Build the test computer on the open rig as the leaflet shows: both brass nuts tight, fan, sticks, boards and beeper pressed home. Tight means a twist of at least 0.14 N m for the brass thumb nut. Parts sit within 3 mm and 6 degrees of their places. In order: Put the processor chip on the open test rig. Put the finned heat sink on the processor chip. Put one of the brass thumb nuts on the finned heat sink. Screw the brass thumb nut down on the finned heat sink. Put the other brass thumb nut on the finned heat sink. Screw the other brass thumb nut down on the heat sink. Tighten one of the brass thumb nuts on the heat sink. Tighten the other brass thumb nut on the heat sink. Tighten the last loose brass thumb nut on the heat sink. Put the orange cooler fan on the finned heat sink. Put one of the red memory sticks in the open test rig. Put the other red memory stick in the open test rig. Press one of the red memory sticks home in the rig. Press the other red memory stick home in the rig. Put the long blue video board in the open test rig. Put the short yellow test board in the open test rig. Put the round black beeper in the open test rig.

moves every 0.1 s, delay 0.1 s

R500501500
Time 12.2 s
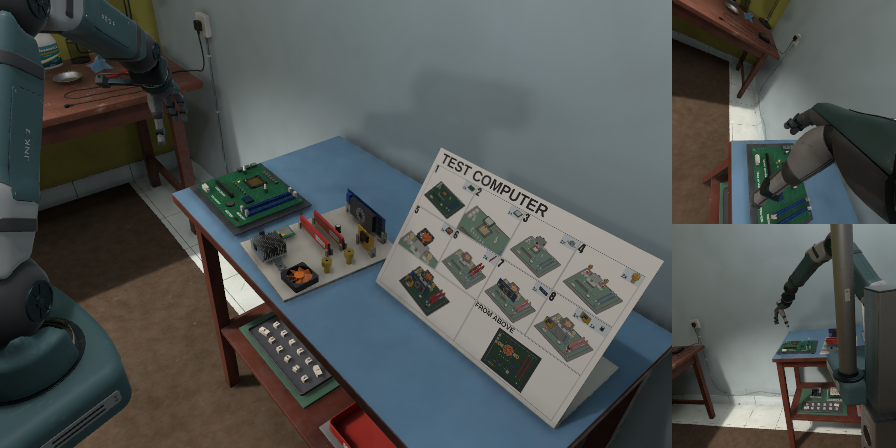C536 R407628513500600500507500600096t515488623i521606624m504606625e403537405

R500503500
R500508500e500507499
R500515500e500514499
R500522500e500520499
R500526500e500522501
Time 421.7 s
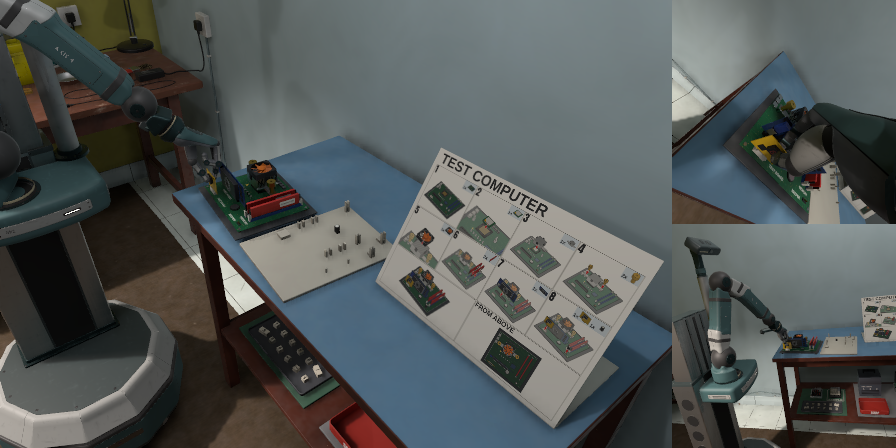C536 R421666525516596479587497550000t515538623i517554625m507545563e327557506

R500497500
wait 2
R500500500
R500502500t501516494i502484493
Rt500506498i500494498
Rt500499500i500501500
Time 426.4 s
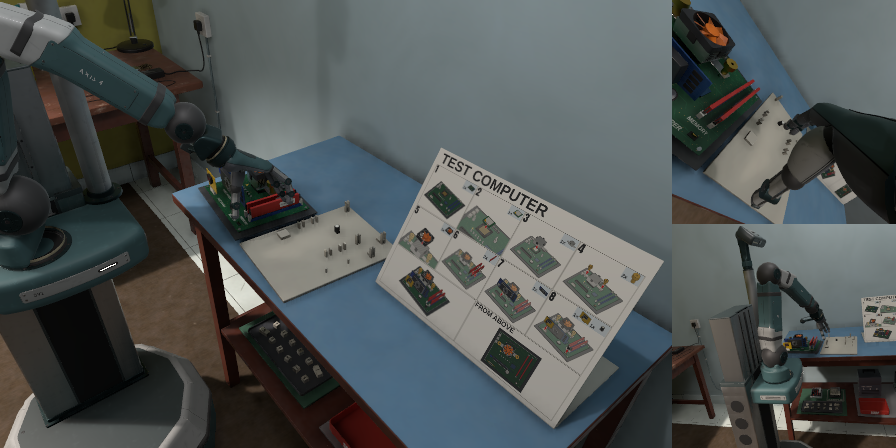C536 R459655476515596478587498550096t515488623i521604625m504606626e356555455

hold
hold
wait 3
R503502501t500502501i500499501m500499500
R520507505503504502500t500518502i500488501m500488500
R538513510506507503500t500517502
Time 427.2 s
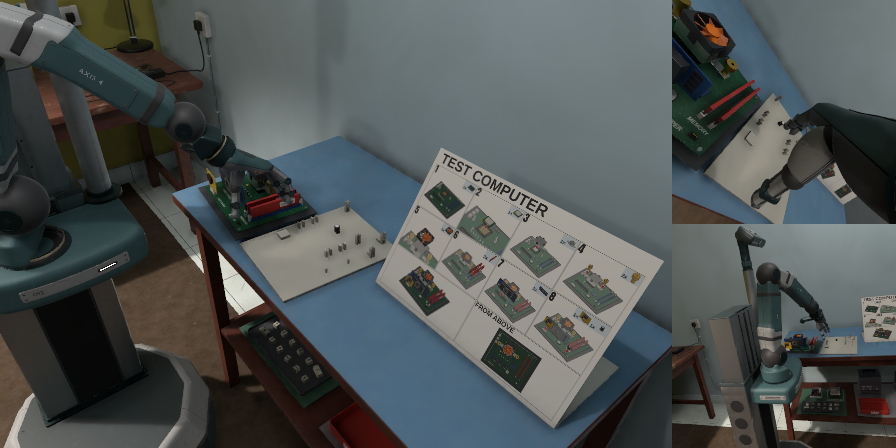C536 R460655476515596478587497550096t515488623i521604625m504606626e357555456

R548518512507509504500t500513500i500489499m500489499
R548517513507509503500t500509499i500491499m500489499
R548516512507509503500t500510500i500489500m500488500
R548517513507509503500t500514500i500487500m500488500
R549517513507509503500t500512500i500487500m500488500
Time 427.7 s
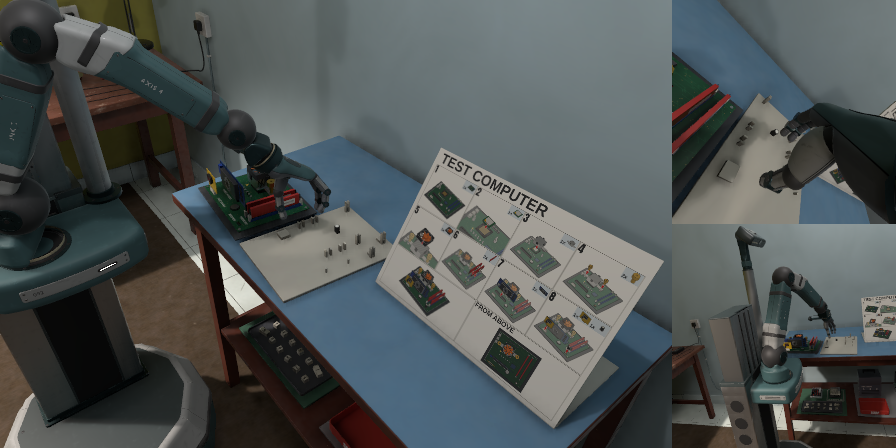C536 R482662483506599488593499536062t515509624i521585625m504587625e381563460

R545515512507509502500t500510500i500488500m500488500
R528510507t500509500i500490500m500488500
R510504502502502500500t500504500i500495500m500495500
Rt500503500i500497500m500495500
R500500500500500499500i500498500m500499500
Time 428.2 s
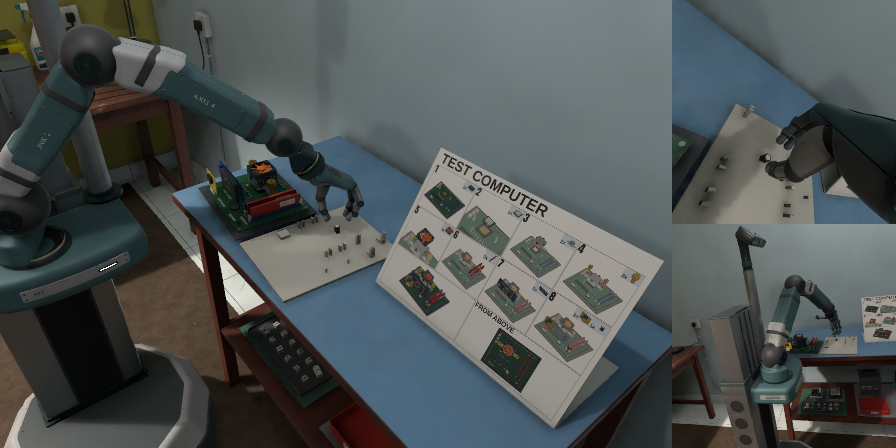C536 R500669487500600496597501525029t515525625i521568625m504570625e397572464

R500503500t500502500i500499500m500497500
R499510500t500507498i500496499m500498499
R499518500501501500500t500501500i500499500m501500500
R500518500i500501500m500499500
R500512500t500498501
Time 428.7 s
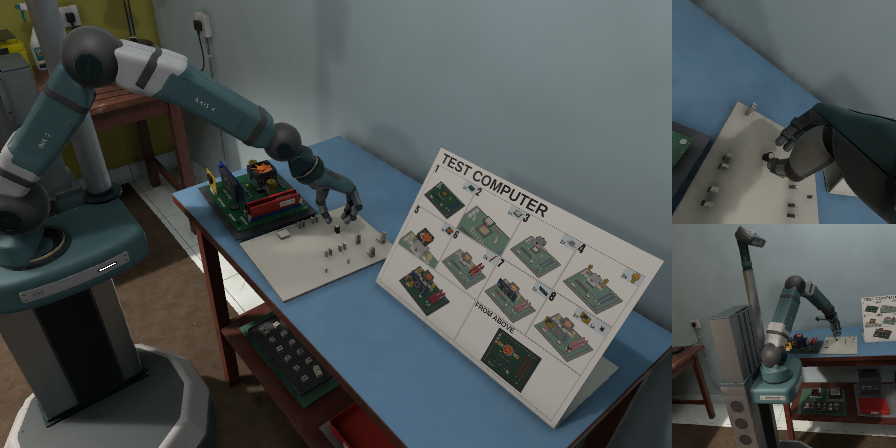C536 R499672487501600497597500524021t515529624i521564625m504567625e398573464

R500508499
R500507499
R500505500
hold
hold
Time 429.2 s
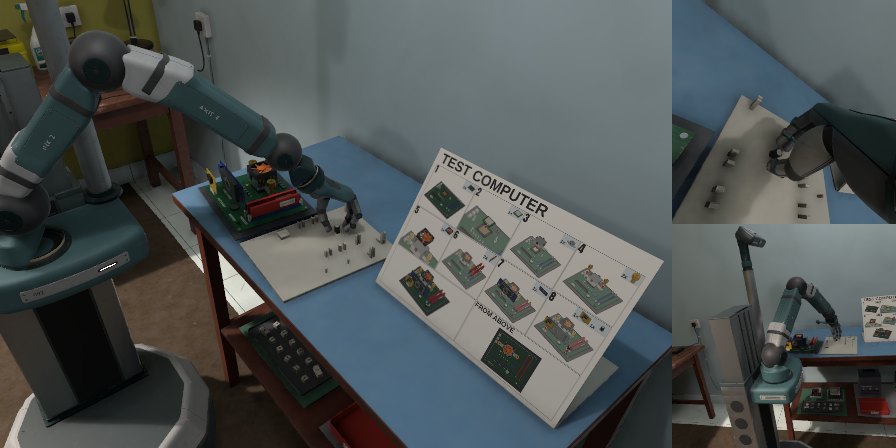C536 R500676487501600497597500524024t515527625i521567625m504566625e400575464

Rt500506499i500496500m500496500
hold
Rt500506500i500496500m500495500
Ri500495500m500495500
Rt500503500m500495500
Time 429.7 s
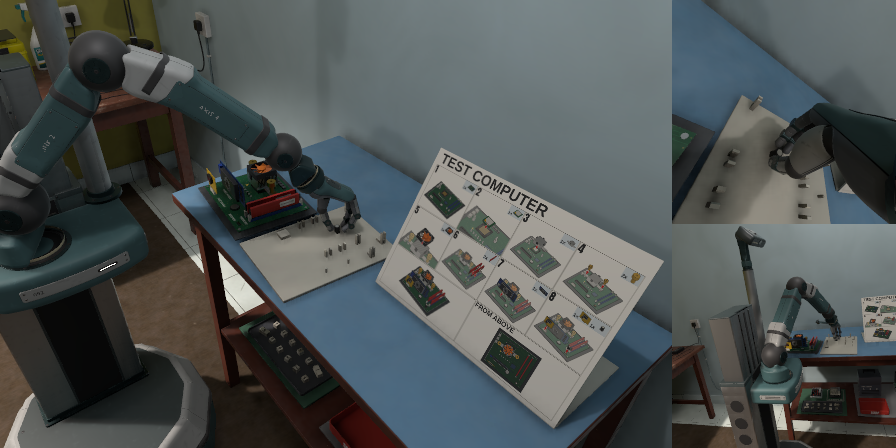C536 R500676487501600497597500524014t515533624i521562625m504561625e400575464

Rt500504500i500495500m500495500
Rt500505500i500495500m500495500
Rt500499500i501500500m500495500
Ri500501500m500495500
Rt500505499i500496499m500500499
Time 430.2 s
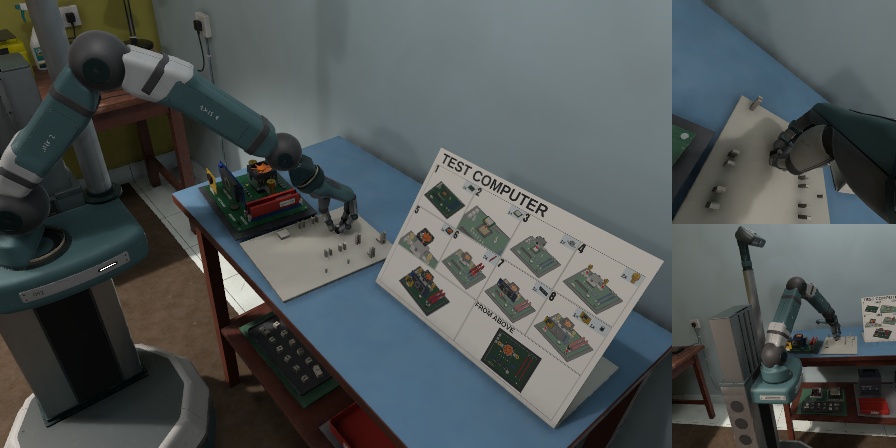C536 R500676487501600497597500524007t515534625i521559626m504554625e400575464

Rt500509498i499494498m500500499
Rt500507499i500495499
hold
hold
hold
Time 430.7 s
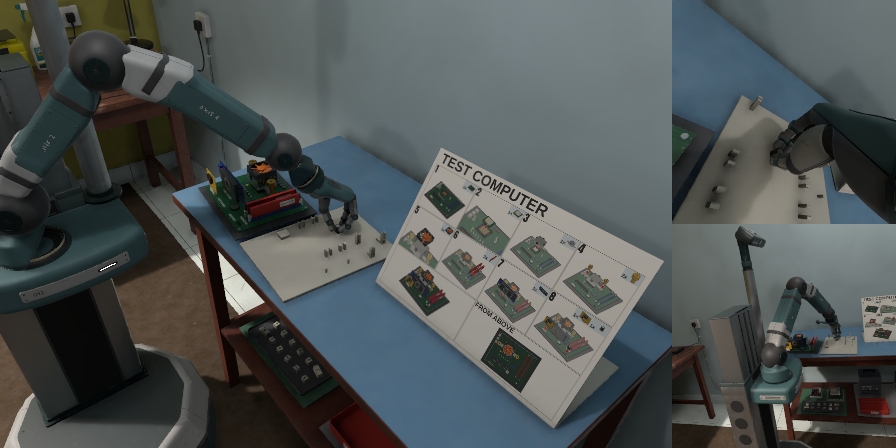C536 R499676487501600497597500524005t515536625i522558626m504554625e400575464

Ri499495498
Rt502506498
hold
hold
R500496500
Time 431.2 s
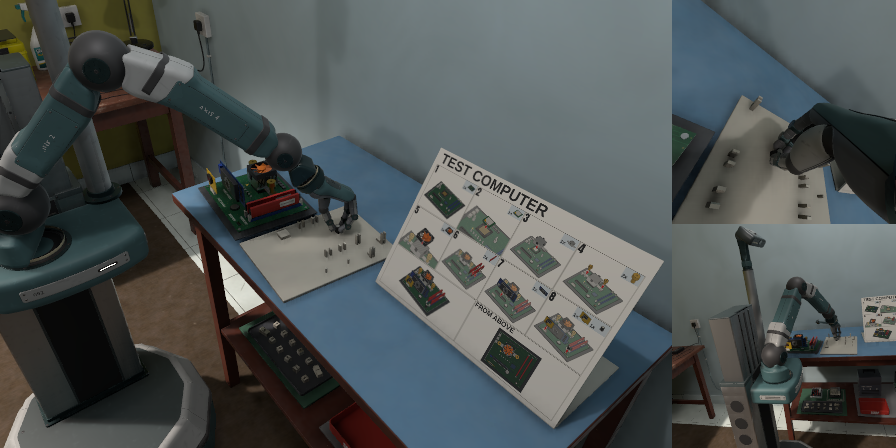C536 R499676487501600497597500524005t515536625i521558626m504554625e400575464

R500490500
R500482500m501498499
R500478499
R499484499t501507498i500494498
hold
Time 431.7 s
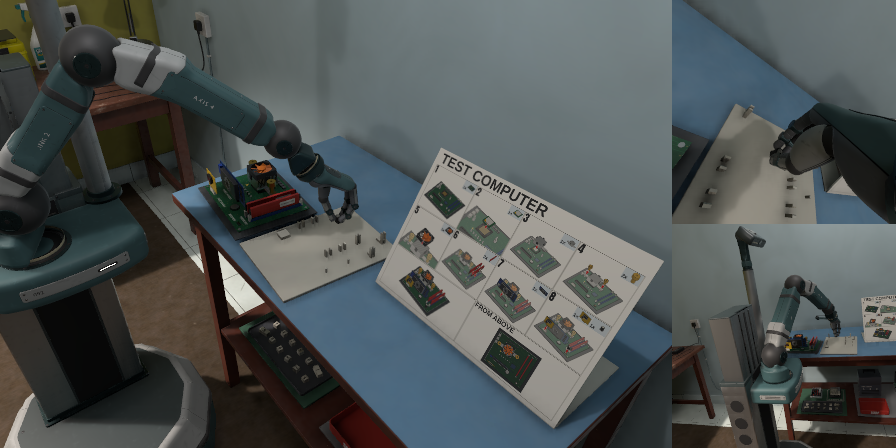C536 R500668487501600497597499524005t515536625i521558626m504554625e397572464

R500501500
hold
Rt502507498 B499500500
B491500500
B480500499
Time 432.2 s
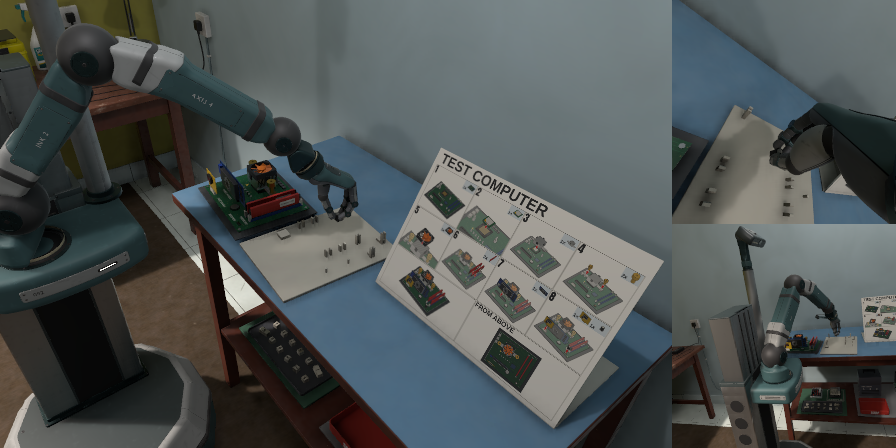C536 R499668488501600497597500524005t515536625i522558626m505554625e397572464

B473500498
R499500501 B479500498
hold
hold
hold
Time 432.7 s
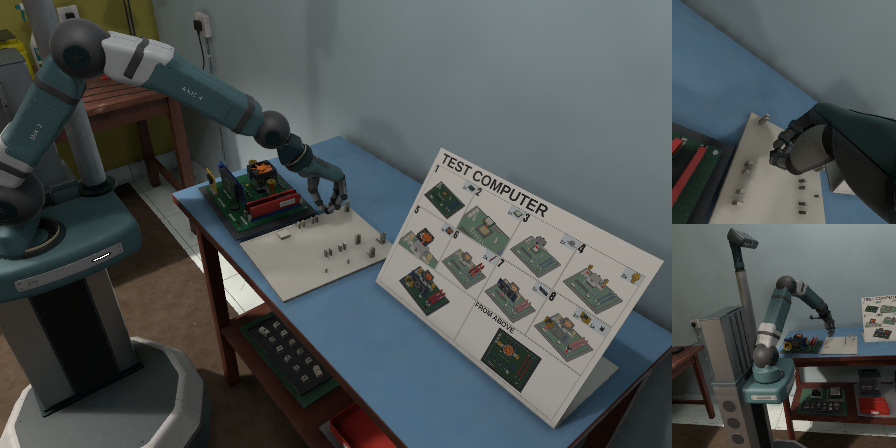C536 R494668494501600497597500523005t516536625i522558626m505554625e391572471

hold
hold
hold
hold
R485488499
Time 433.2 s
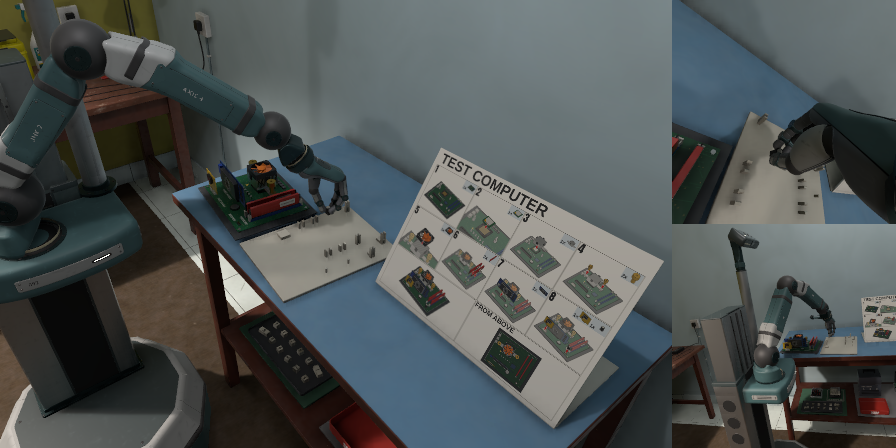C536 R494668494501600497597500523005t516536625i522558626m505554625e391572470

R469478498
R455481498500499500500
R450494498500498500500t502508498m500499500
R448500498500498501500
R446501499500498501500
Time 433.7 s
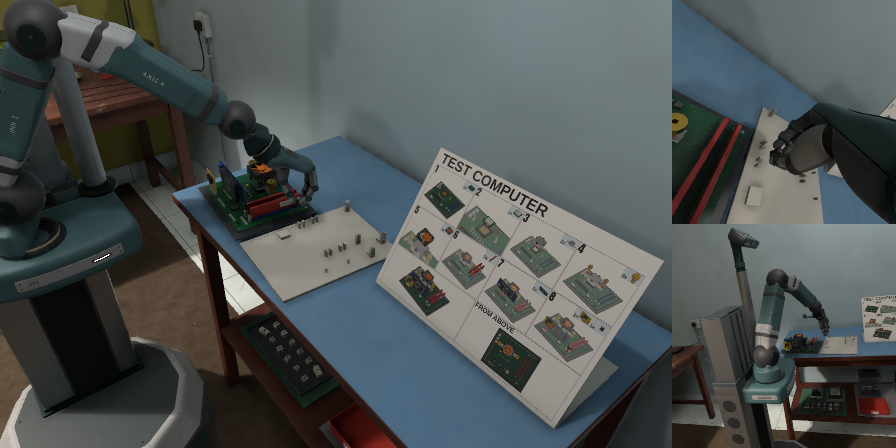C536 R475661493502600497597499525005t516536625i522558626m505554625e376563468

R446501499500498501500
R448502498500498501500
R452506498500498501500
R458512499500498501500
R473521500
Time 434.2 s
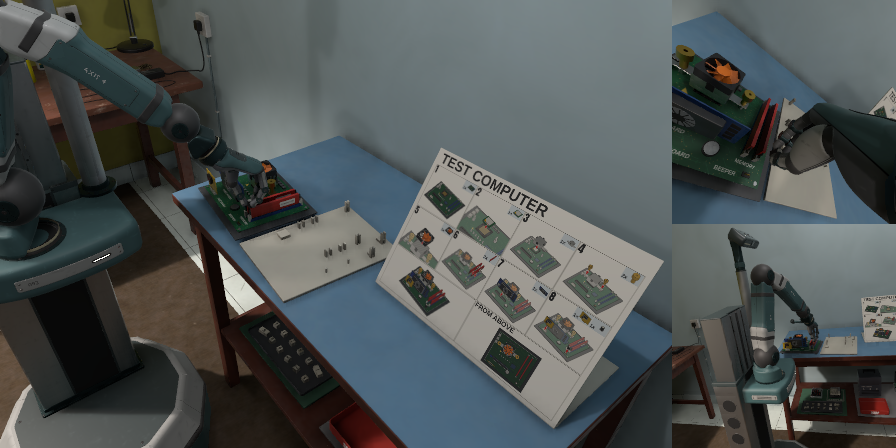C536 R448662492502600498596499529005t516536625i522558626m505554625e355556464

R488526500
R497519501
R499508501
R499501500
hold
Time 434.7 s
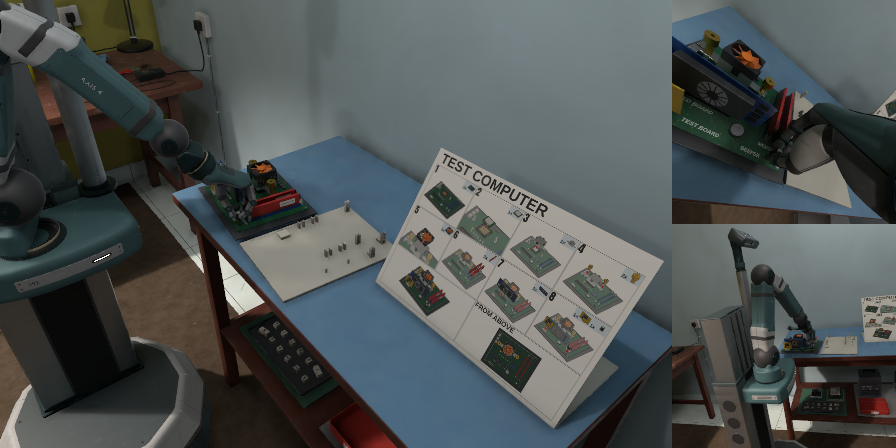C536 R442670492501600498596500529005t516536625i522558626m505554625e355556465

R499500500
R491493497
R483487495
R487490496
hold
R501501500
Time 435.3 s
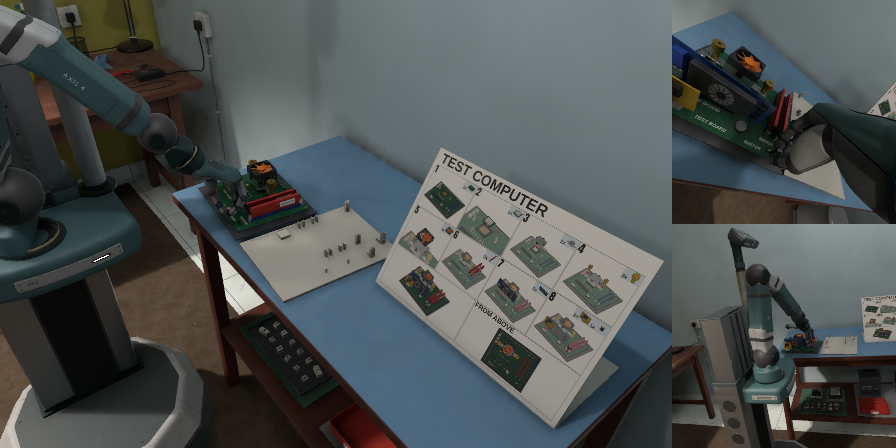C536 R438666490501600498596499529004t516536625i522558626m505554625e348555463

hold
hold
R500501500
B496500500
B483500500
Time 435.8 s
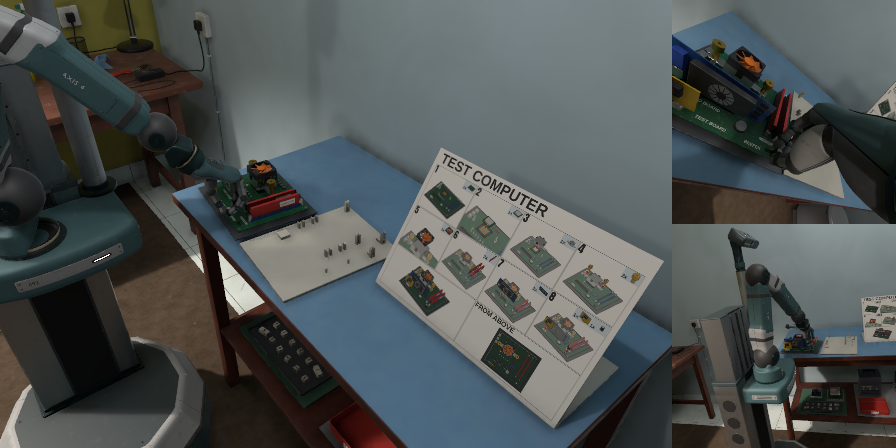C536 R438666490501600498596500529004t516536625i522558626m505554625e348555462

B469500500
B461500500
B464500500
B477500500
hold
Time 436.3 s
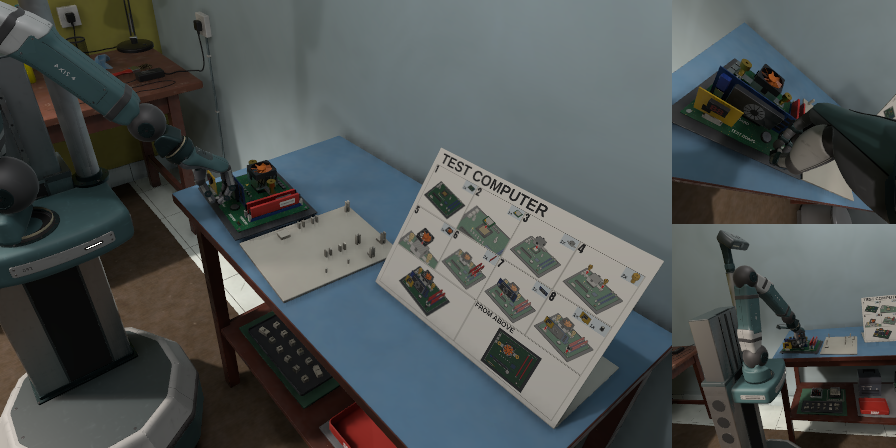C536 R429666502501600498596500529004t516536625i522558626m505554625e339555474

hold
hold
hold
hold
hold
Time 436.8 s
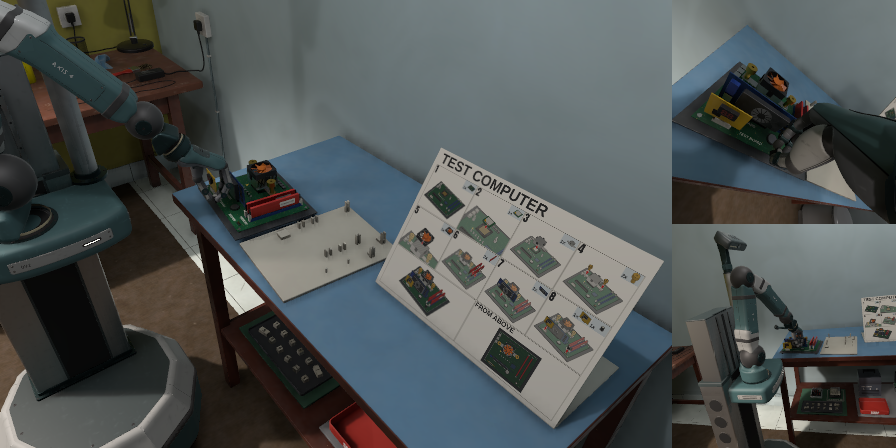C536 R428666504501600498596500529005t516536625i522558626m505554625e337555476

R514505488500504500500
R528510477500508499500
R535513471500509499500
R532511472499508499500
R520506481
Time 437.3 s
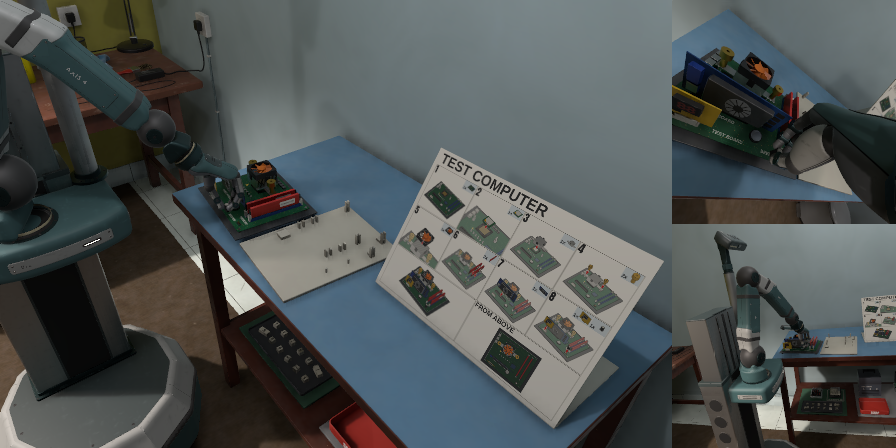C536 R437669496501600498598499521004t516536625i522558626m505554625e346556477

R508503492
hold
hold
hold
hold
R500501499500501500500
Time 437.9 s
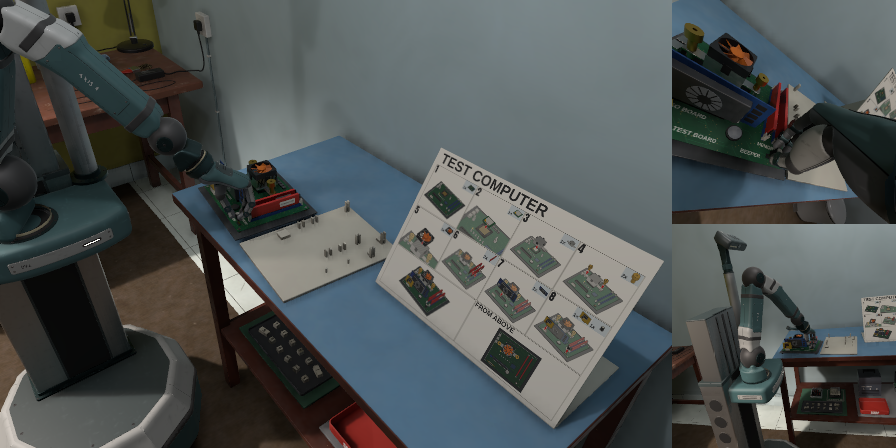C536 R442670492502600497599499517004t516536625i522558626m505554625e351557476

hold
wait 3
R500502500
R501503500
R501503499
hold
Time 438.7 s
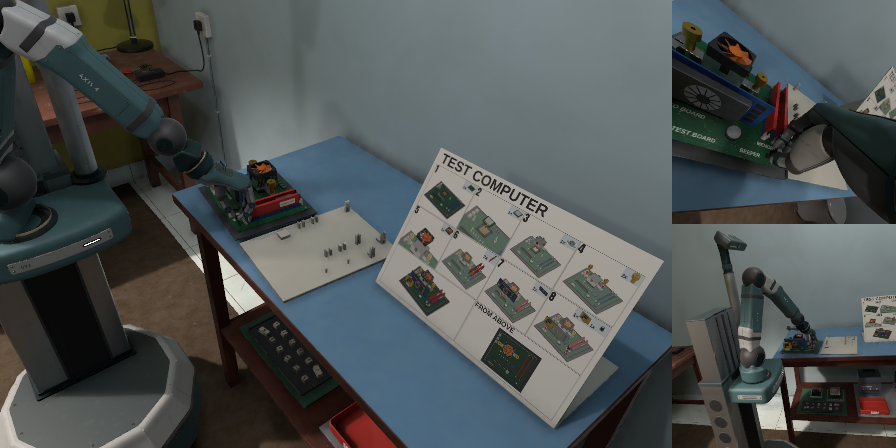C536 R442671491502600497599499516004t516536625i522558626m505554625e351557476

hold
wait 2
R499501501
hold
R499501501500500500500
hold
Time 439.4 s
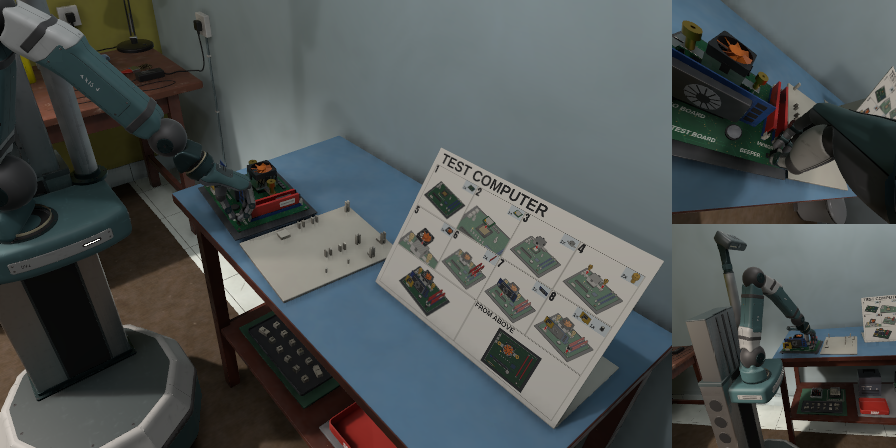C536 R442671491502600497599499516004t516536625i522558626m505554625e352557476

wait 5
R501501499
hold
hold
hold
R500502500
R500503500
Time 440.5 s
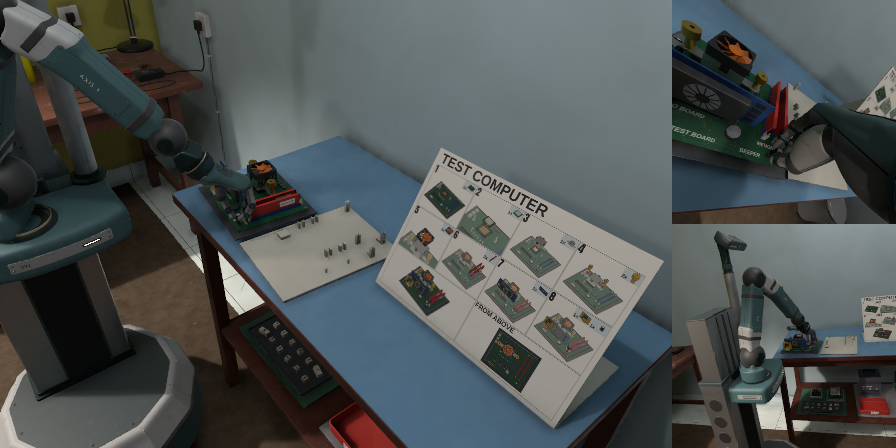C536 R442671491502600497599499516004t516536625i522558626m505554625e352557476

R499503500
R500503500
R500503500
hold
R500502500
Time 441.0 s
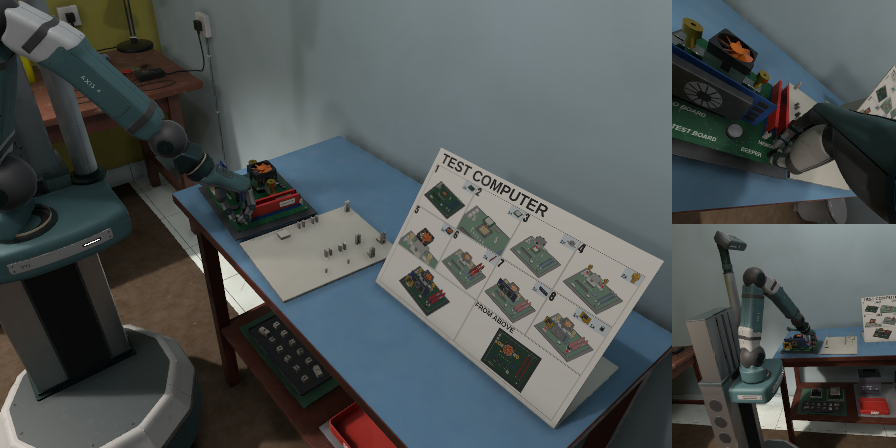C536 R442672491502600497599499516004t516536625i522558626m505554625e352558477

hold
hold
R500502500
R500503500
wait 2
R501506500t503509497i499494498
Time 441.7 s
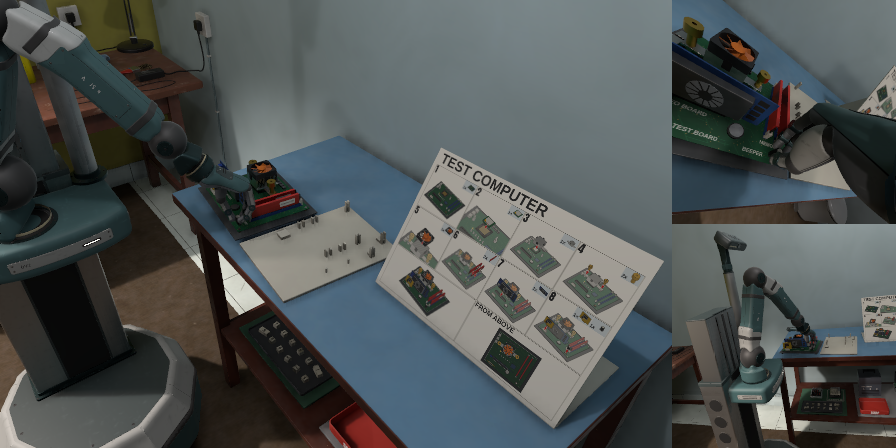C536 R442673492502600497599499516004t516536625i522557626m505554625e353558477

R501509500t503512495i499492497m500497498
Rt503513495
Rm500498499
Rm500499500
hold
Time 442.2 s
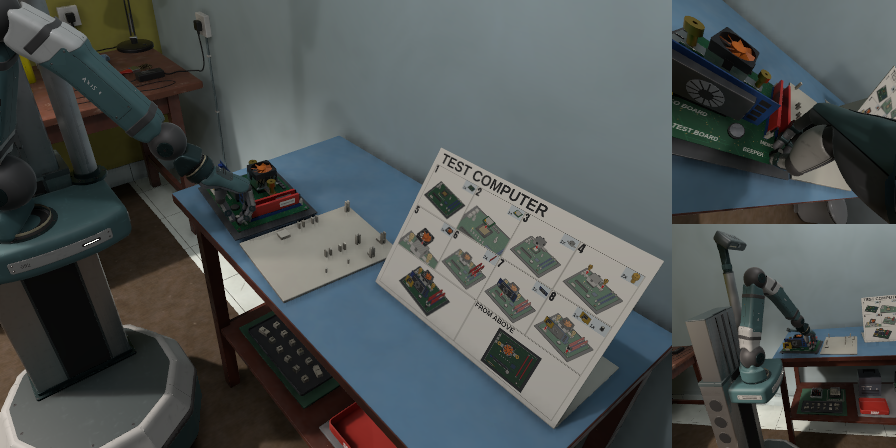C536 R442673492503600497599498517003t516536624i522556625m504553624e353558477

hold
R500502499
R500498499
R501498499
hold
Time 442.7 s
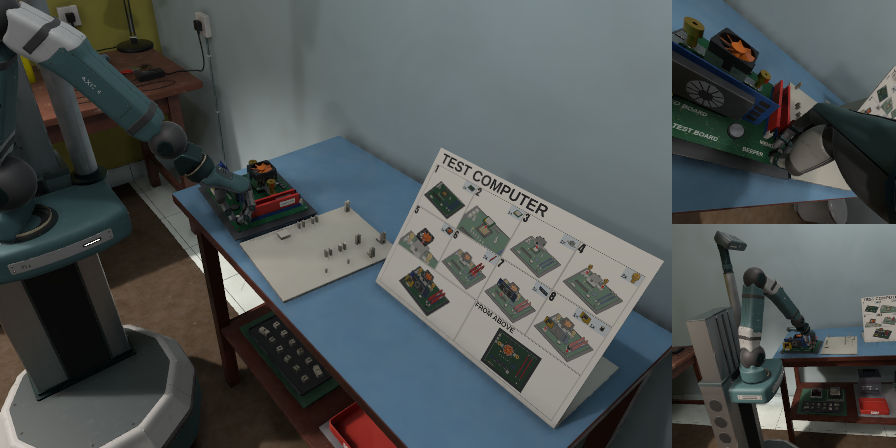C536 R442672492502600497599499517004t516537624i522557625m504554625e353558477

hold
hold
R500504499
R500507500
R500509500
R501510499
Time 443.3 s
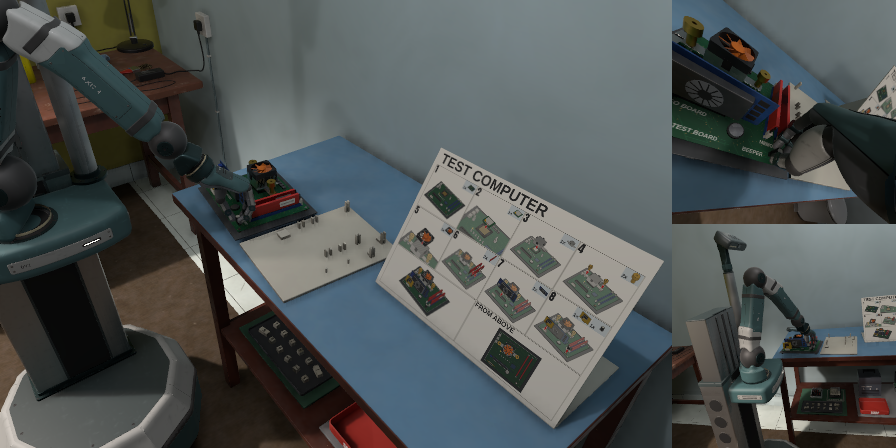C536 R442673492502600497599498517004t516537624i522557625m504553625e353558477

hold
R501509499t501513497i499493498m500498499
hold
hold
R500503499
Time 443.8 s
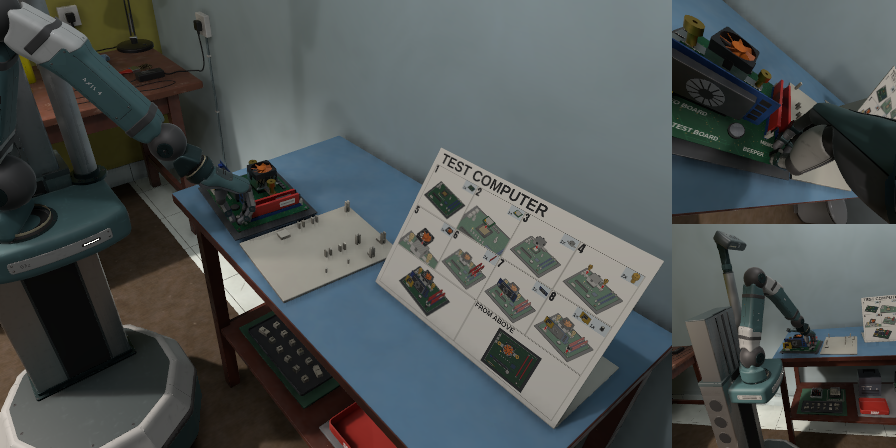C536 R442673492503600497599498517003t515536625i522556625m504553624e354558477

R500498499
R500498499
hold
R501499499i499491497
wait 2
R500501499
R501502500t500509497i499493497m500498499
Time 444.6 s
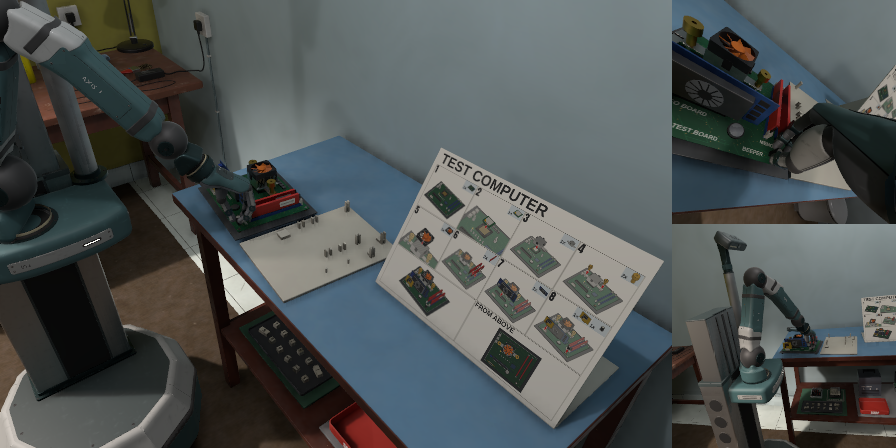C536 R442673492501600497599499516004t516537625i522557626m504553625e353558477

Rt500503499i500498499m500499500
Rt500499500i500501500m500501500
Rt500497500i500504500m500504500
Rt500496500i500506500m500506500
hold
Ri500506501m500502500
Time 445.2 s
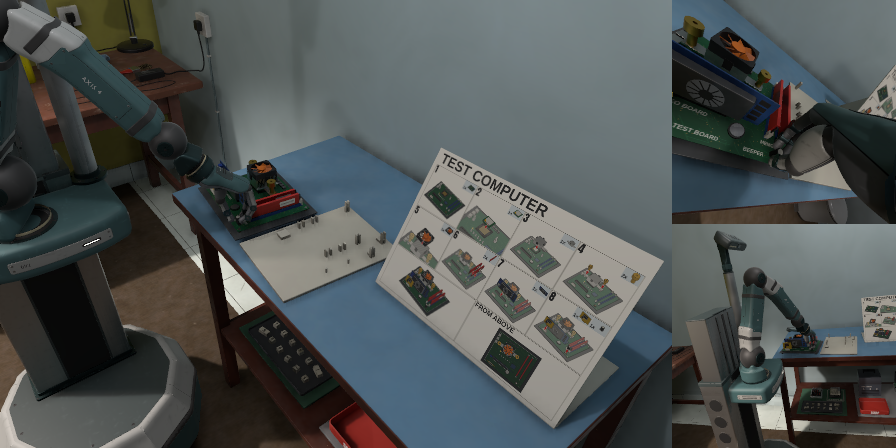C536 R442673492502600497599499517010t515532625i522557625m504558625e353558477

Ri500507501
R502500499i500507501
R501493499i501508501
R501484499t500495500i501514501m500506500
R501473498t500492499i500518500m500510500
R499468499
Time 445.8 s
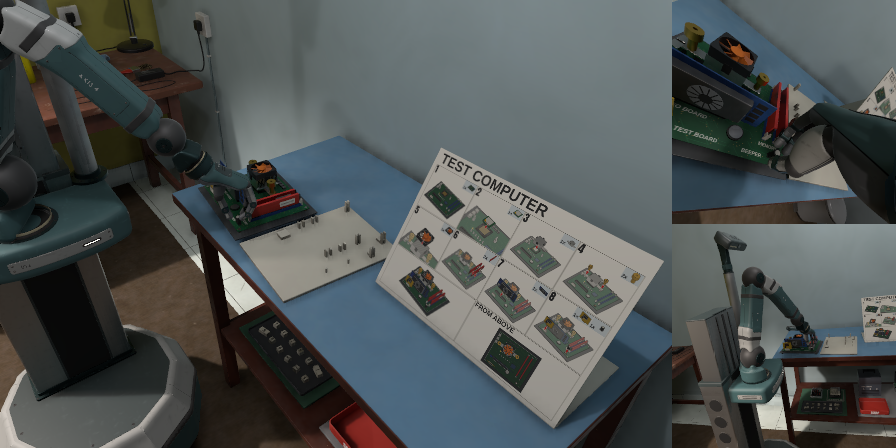C536 R442670492502600497599498517017t515530625i522564626m504560625e350557476

R499465500t500497500i499502500
R499467500t500499500i499495500
R500479499
R500493499i500496500
hold
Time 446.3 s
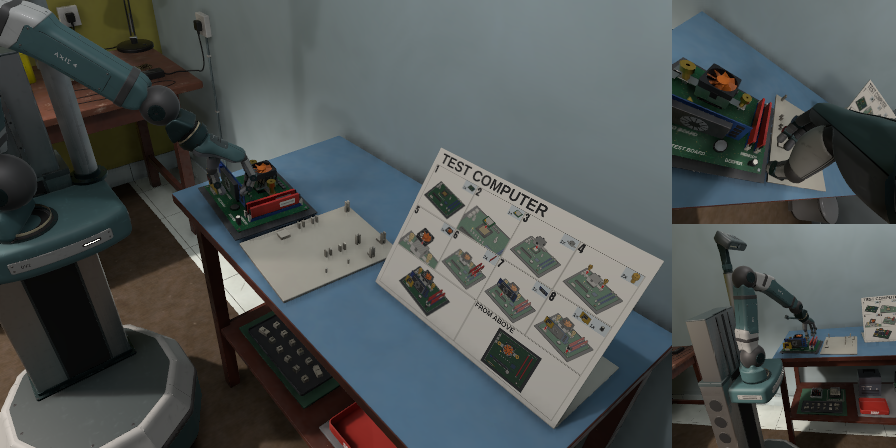C536 R442653491502600497599499516031t515524624i521571625m504569625e339555475

hold
hold
hold
hold
hold
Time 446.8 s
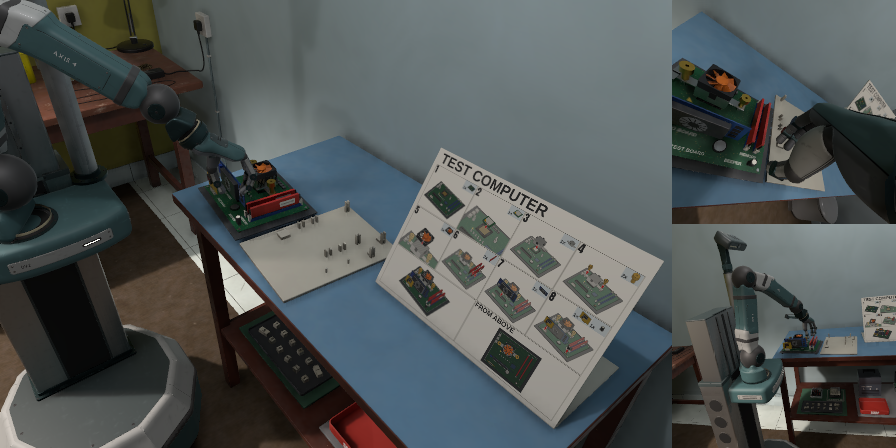C536 R442653491502600497599499516030t515524624i521569626m504569625e339555475

hold
hold
hold
hold
hold
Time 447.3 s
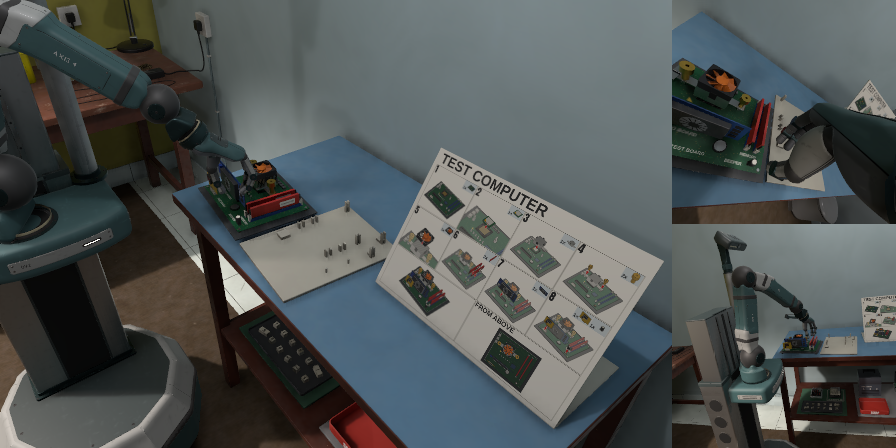C536 R442653491502600497599499516030t515524624i521569626m504569625e339555475

done
